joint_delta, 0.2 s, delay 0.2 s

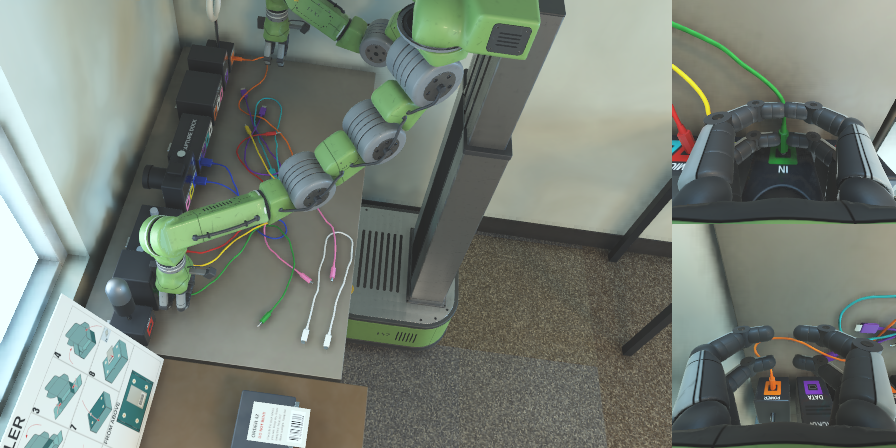R joints 11 -13 41 87 115 154 13, 443 -267 75, 1 0 -100, 0 100 0, 18, tips 19 -17 131, 18 17 130, -18 17 131, -18 -18 130. L joints 33 32 15 47 142 115 19, 536 495 20, 0 0 -100, -1 100 0, 0, tips 19 5 129, 18 -5 129, -18 -10 129, -18 10 129. Torso joints 695. Base. Camera 207 1142 1337, 0 -57 -82, -99 -11 8

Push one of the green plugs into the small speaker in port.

R500503498498501499501499t500499500i500500500m500500500r500499500 L495525485480508484512500t500481484i500529474m500530477r500471475 B500500500
